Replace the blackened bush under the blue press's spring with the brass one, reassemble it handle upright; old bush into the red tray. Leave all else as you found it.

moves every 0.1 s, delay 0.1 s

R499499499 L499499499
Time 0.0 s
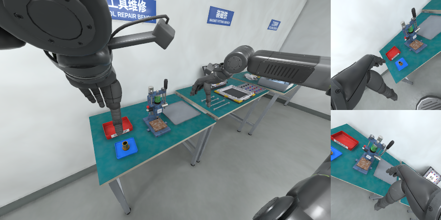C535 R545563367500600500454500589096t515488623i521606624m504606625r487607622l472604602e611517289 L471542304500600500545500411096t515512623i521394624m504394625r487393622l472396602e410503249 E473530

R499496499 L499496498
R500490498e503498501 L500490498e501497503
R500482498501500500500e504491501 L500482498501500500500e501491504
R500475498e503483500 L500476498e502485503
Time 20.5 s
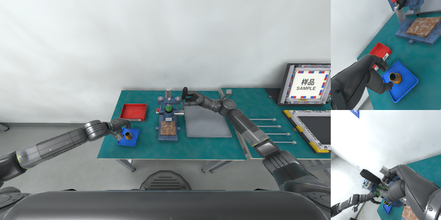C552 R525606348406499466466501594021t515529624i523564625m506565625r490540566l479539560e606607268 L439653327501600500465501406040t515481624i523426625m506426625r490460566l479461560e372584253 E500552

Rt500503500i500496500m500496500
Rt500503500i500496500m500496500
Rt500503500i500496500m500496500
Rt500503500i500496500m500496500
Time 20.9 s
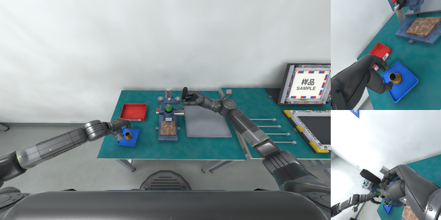C552 R525606348406499466466501594012t516532624i523559625m506560625r490540566l479539560e606607268 L439653327501600500465501406040t515481624i523426625m506426625r490460566l479461560e372584253 E500552

Rt499504500i500495500m500496500
Rt499499500i500495500m500496500
Rt500504499i500499499m500499499r500500499l500500499
Rt501512496i499496498m500497498r500501498l500500498
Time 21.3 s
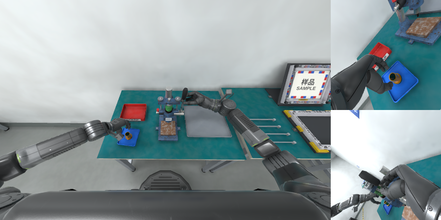C552 R525606348406499466466501594010t515532625i524556626m506556625r490540566l479539560e606607268 L439653327501600500465501406040t515481624i523426625m506426625r490460566l479461560e372584253 E500552

Rt502520493i499494497m500494496r500500497l501500497
R500498500t502520493i498492497m500492496r500500497
R500492500i498490496m499491496r500500497l501501497
R501484499r500500497
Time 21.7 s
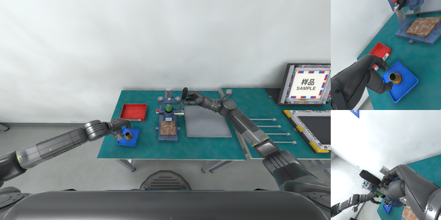C552 R524606348406499466466501594007t515535624i523557625m506557625r490540563l479539557e606607268 L439653327501600500465501406040t515481624i523426625m506426625r490460566l479461560e372584253 E500552

R501480499r500500497l500500498
R501479500r500500497l500500498
R500480500e507491504
R500480500m500492496r500501497l500501498e507490504
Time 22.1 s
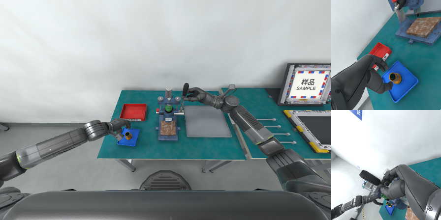C552 R525598348406499467467501594007t515535624i524556625m505557625r490540559l479540554e609604270 L439653327501600500465501406040t515481624i523426625m506426625r490460566l479461560e372584253 E500552

R500480499e507491503
R501482499e505493503
R501488499t503518493r499501499l500501498e503496502
R501494500e501498501
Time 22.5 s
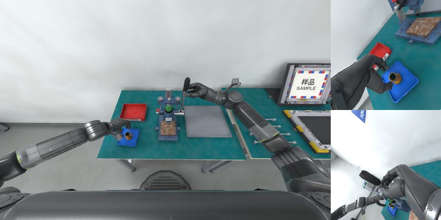C552 R525591348406499466466501594007t515535624i524556625m506557625r490541557l478541552e611601271 L439653327501600500465501406040t515481624i523426625m506426625r490460566l479461560e372584253 E500552

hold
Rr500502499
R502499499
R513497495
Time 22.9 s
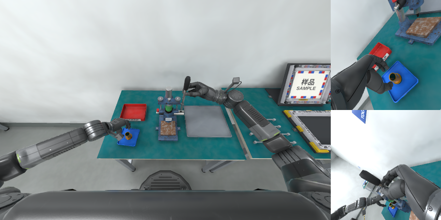C552 R525591348406499466466501594007t515535624i524556625m506557625r490543556l478542551e611601270 L439653327501600500465501406040t515481624i523426625m506426625r490460566l479461560e372584253 E500552

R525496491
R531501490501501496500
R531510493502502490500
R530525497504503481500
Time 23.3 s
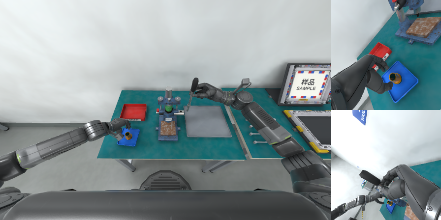C552 R536593345405505468468501595006t515535623i524556625m506557625r490543556l478542551e617597265 L439653327501600500465501406040t515481624i523426625m506426625r490460566l479461560e372584253 E500552

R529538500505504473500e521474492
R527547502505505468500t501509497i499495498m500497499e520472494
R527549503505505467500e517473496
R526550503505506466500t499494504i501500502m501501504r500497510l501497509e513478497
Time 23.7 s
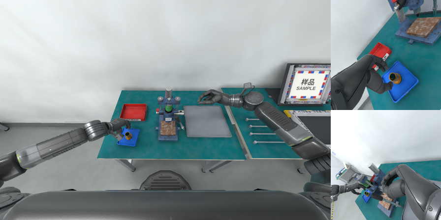C552 R548612346414546476476506597000t516544621i523552624m506551622r490543556l478542551e625586262 L438653327501600500465501406040t515481624i523426625m506426625r490460566l479461560e372584253 E500552

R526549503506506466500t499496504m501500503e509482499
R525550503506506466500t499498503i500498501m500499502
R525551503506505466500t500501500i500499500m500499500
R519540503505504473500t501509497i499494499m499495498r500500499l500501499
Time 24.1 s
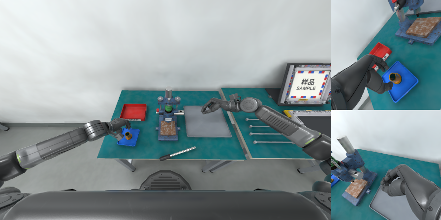C552 R560635348444582487488507599000t515540625i524552626m506551626r490540566l479538560e627581262 L438653327501600500465501406040t515481624i523426625m506426625r490460566l479461560e372584254 E500552

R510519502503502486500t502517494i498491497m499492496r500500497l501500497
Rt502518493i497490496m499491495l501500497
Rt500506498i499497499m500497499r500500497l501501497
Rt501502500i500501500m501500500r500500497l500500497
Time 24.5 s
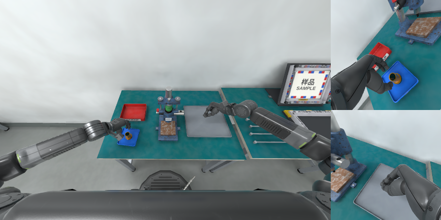C552 R563640348454588490490506599000t514543624i523548625m506549625r490540563l479539556e627582263 L438653327501600500465501406040t515481624i523426625m506426625r490460566l479461560e372584254 E500552

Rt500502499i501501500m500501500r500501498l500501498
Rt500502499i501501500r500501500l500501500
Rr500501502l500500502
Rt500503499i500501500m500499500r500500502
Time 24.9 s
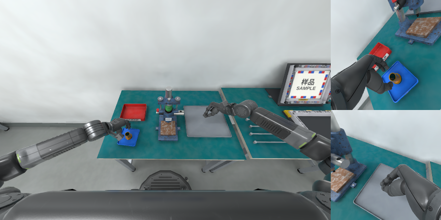C552 R563640348455589490490506599000t514541624i524548625m506550625r490541562l479540555e627582262 L438653327501600500465501406040t515481624i523426625m506426625r490460566l479461560e372584253 E500552

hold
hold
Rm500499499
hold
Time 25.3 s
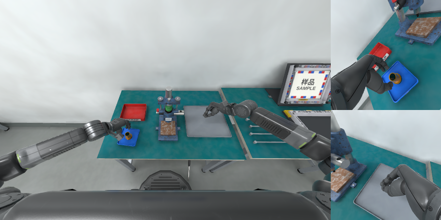C552 R563640348454588490490506599000t514541624i523548625m506550625r490541563l479539556e627582263 L439653327501600500465501406040t515481624i523426625m506426625r490460566l479461560e372584253 E500552

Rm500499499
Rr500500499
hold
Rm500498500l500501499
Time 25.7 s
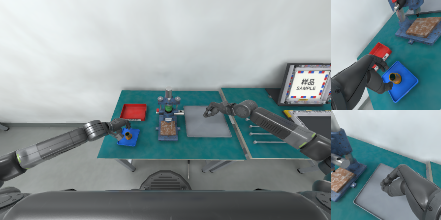C552 R563640348454588490490506599000t514541624i523548625m506550625r490541562l479539556e627582263 L438653327501600500465501406040t515481624i523426625m506426625r490460566l479461560e372584253 E500552

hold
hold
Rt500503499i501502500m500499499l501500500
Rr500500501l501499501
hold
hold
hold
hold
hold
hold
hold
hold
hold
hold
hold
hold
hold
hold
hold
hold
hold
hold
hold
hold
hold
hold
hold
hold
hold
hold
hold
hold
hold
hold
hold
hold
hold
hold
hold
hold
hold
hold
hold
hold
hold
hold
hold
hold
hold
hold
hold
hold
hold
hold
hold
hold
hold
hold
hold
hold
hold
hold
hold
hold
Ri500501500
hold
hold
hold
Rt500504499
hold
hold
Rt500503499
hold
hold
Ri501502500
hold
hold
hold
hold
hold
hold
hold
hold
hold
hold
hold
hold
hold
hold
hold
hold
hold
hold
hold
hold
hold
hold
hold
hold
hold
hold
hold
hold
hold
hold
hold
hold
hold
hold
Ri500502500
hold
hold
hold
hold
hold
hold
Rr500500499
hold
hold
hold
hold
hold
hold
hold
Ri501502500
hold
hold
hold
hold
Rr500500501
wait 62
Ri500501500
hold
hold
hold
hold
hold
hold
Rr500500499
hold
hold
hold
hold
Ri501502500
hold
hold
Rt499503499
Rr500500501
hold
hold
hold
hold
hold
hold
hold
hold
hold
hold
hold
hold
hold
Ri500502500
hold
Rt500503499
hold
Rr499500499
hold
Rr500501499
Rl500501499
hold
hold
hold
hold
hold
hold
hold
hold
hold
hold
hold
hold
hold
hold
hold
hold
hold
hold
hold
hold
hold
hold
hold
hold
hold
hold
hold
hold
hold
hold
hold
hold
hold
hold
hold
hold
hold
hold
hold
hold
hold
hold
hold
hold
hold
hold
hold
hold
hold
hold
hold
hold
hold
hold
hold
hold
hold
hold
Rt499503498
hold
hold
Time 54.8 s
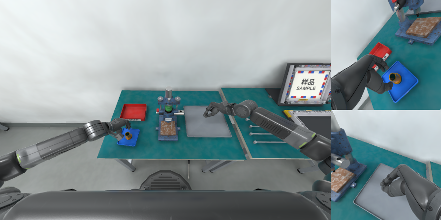C552 R563640348454588490490506599000t514540624i523548625m506550625r490541562l479540556e627582263 L438653327501600500465501406040t515481624i523426625m506426625r490460566l479461560e372584253 E500552

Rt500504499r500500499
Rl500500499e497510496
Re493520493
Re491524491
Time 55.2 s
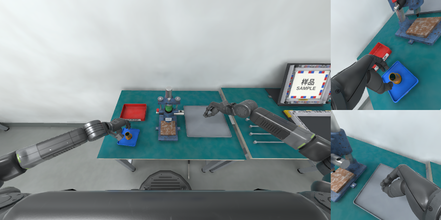C552 R563640348454588490490506599000t514540624i523548625m506550625r490541561l479540555e626585261 L439653327501600500465501406040t515481624i523426625m506426625r490460566l479461560e372584253 E500552

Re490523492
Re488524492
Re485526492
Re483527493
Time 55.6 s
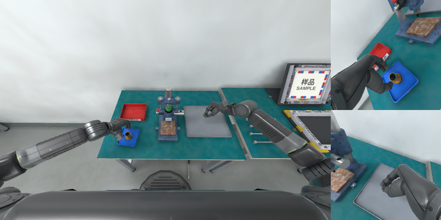C552 R563640348454588490490506599000t514540624i523548625m506550625r490541561l478540555e621596258 L438653327501600500465501406040t515481624i523426625m506426625r490460566l479461560e372584254 E500552

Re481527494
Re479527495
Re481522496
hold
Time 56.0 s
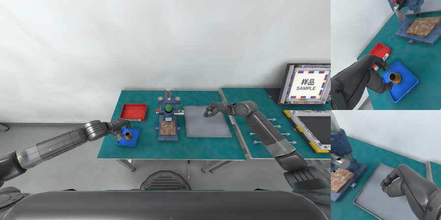C552 R563640348454588490490506599000t514540624i523548625m506550625r490541561l478540555e613606255 L439653327501600500465501406040t515481624i523426625m506426625r490460566l479461560e372584254 E500552

hold
hold
R513501478500506495500t500503499i501503501
R525502455499512490500t500497500i503511503m500505501r500500501l500500501
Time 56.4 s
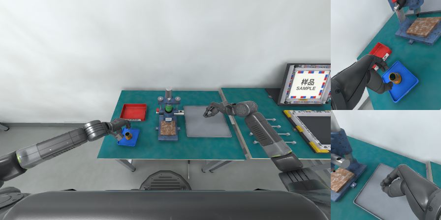C552 R565641345456589491493507600000t514540624i523548625m506550625r490541561l478540555e614606252 L439653327501600500465501406040t515481624i523426625m506426625r490460566l479461560e372584253 E500552

R530502441499515488500t499486501i502518502m500515501r500499503l500500502e524482442
R529501442499515488500t499480500i502522501m500520500r500498503e518481443
R529502443498515487500i500516499m500516500r500499503l500500502e512481444
R530503445498515487500t501492500i499509499l500500502e504483444
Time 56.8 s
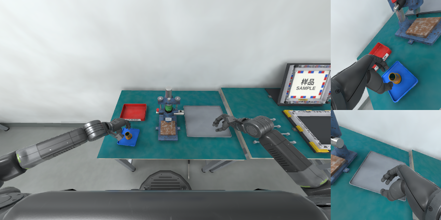C552 R578642323472596498516507598030t513523624i526569627m506568625r490539564l478540557e622598228 L438653327501600501465501406040t515481624i523426625m506426625r490460566l479461560e372584254 E500552

R530504445498515487500r500501502l501499503
R529504445498516488500i499500499
R528507444499517489500
R526511445499518490500t501501500
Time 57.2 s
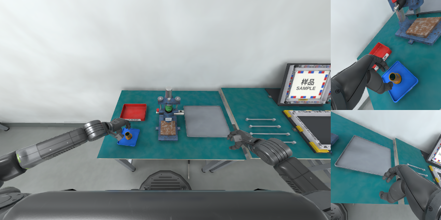C552 R590644300488599501539503592036t514521624i524571625m506571625r491540566l479539560e617594203 L438653327501600501465501406040t515481624i523426625m506426625r490460566l479461560e372584254 E500552

R524516446499519492500
R521521447500521495500t501501500
R517527448501523497500e443497448
R514532448501524499500
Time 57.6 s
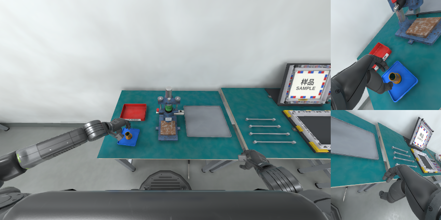C552 R599651281496600504561500579035t515522624i524571625m506571625r491540566l479539560e603593185 L439653327501600501465501406040t515481624i523426625m506426625r490460566l479461560e372584254 E500552

R510536450502525501500
R508539452503526503500
R504542457503526504500
R501545463502524504500e442511495
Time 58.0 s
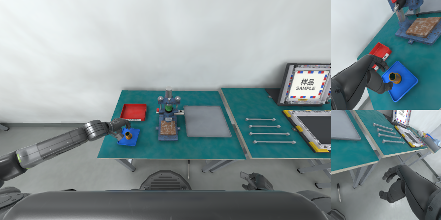C552 R603668258495599510588500548035t515522624i524571625m506571625r491540566l479539560e570594169 L439653327501600501465501406040t515481624i523426625m506426625r490460566l479461560e372585255 E500552

R495549471502522504500e451517506
R490552478501522505500e467519511
R485555486500520506500e488520515
R482556493499518506500e504521518
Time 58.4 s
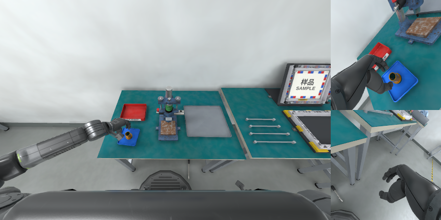C552 R599690248491599514598506519035t515522624i524571625m506571625r491540566l479539560e557601172 L439653327501600501465501406040t515481624i523426625m506426625r490460566l479461560e373585255 E500552

R480558496499518506500e512523521
R479559497499518506500e516525524
R478559497499518506500e519526528
R480555498499517506500e519525530
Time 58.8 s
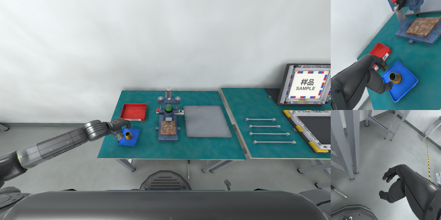C552 R590714247487598516599514494035t515522624i524571625m506571625r491540566l479539560e562612182 L439653327501600501465501406040t515481624i523426625m506426625r490460566l479461560e373585254 E500552

R489534499499511503500e512515520
R496513499
hold
R500499500500500501500
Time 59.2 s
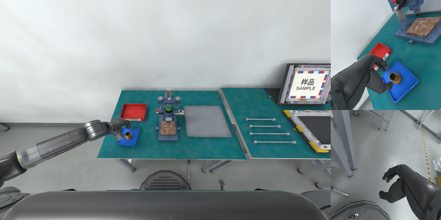C552 R586723246486598516597517485035t515522624i524571625m506571625r491540566l479539560e565616188 L439653327501600501465501406040t515481624i523426625m506426625r490460566l479461560e372584254 E500552

hold
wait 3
R501500501
R501500502
hold
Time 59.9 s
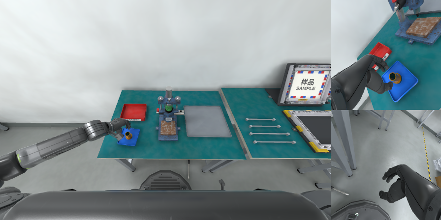C552 R587723246485597517597517485035t515522624i524571625m506571625r491540566l479539560e565616188 L439653327501600501465501406040t515481624i523426625m506426625r490460566l479461560e373584254 E500552

R501500501
hold
hold
B499499503
B494497514
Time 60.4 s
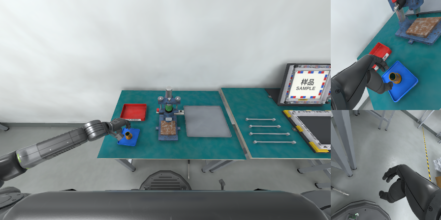C552 R587723246485597517597517485035t515522624i524571625m506571625r491540566l479539560e566616188 L439653327501600501465501406040t515481624i523426625m506426625r490460566l479461560e373584254 E500552

B488493529
B482490544
B477486556
B473484566
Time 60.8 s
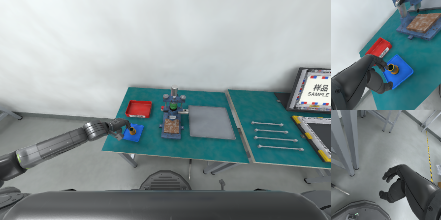C552 R587723246485598516597517485035t515522624i524571625m506571625r491540566l479539560e564616187 L439653327501600500465500406040t515481624i523426625m506426625r490460566l479461560e373584257 E500552

B470482573
B470482575
B471482574
B472482571
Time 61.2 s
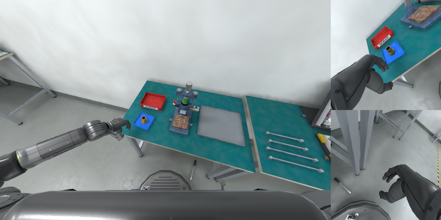C552 R587723247485597517597517485035t515522624i524571625m506571625r491540566l479539560e566616188 L439653327501600501465501406040t515481624i523426625m506426625r490460566l479461560e373585255 E500552

B474484563
B478487552
B484491539
B490494525
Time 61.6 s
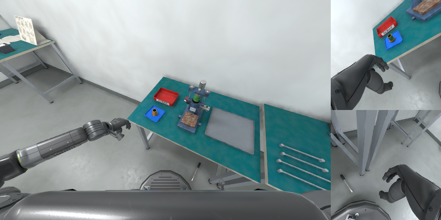C552 R586723247485597517597518485035t515522624i524571625m506571625r491540566l479539560e565616189 L438653328501600501465501406040t515481624i523426625m506426625r490460566l479461560e372585256 E500552

hold
hold
hold
hold
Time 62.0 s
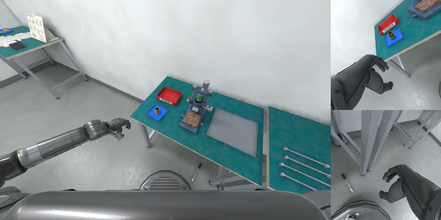C552 R587723246485598516597517485035t515522624i524571625m506571625r491540566l479539560e565616188 L439653327501600500465501406040t515481624i523426625m506426625r490460566l479461560e373585254 E500552

hold
hold
hold
hold
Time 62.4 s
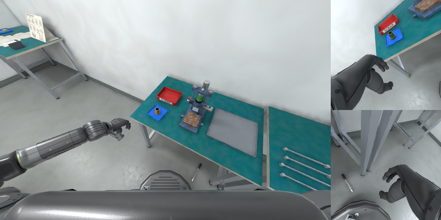C552 R587723246485597517597517485035t515522624i524571625m506571625r491540566l479539560e565616188 L439653327501600501465501406040t515481624i523426625m506426625r490460566l479461560e372584254 E500552

hold
R500501501 L500501501
R501503500e506503500 L501503500e500505498
R501507500e512506500 L501507500e500511498
R501511500e514510501 L501512501e500515498
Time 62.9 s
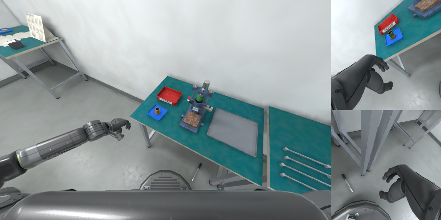C552 R587723246485597517597517485035t515522624i524571625m506571625r491540566l479539560e568615188 L439653327501600501465501406040t515481624i523426625m506426625r490460566l479461560e373585254 E500552

R500515500e512513502 L501515501e500518498
R500519500e511517502 L501519501e500521498
R500522500e509520503 L500522501e500524498
R501525500e505522504 L500526500e500526498
